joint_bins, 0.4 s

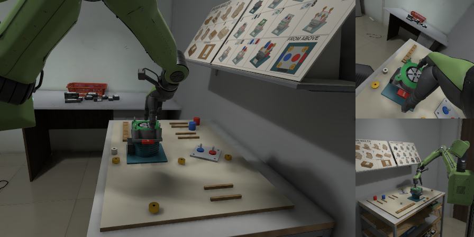R joints -24 138 112 43 96, 424 -231 961, -14 6 -99, 36 93 0, 72, tips 15 -12 123, 15 105 123, 6 43 74, -10 40 66. Torso joints 557. Base. Camera 76 -812 1193, 60 74 -30, 79 -61 7

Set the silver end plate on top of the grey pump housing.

127 128 128 127 127 189 128 128 128 128 128 128 128 128 128 128 128 128 155 128 128 128
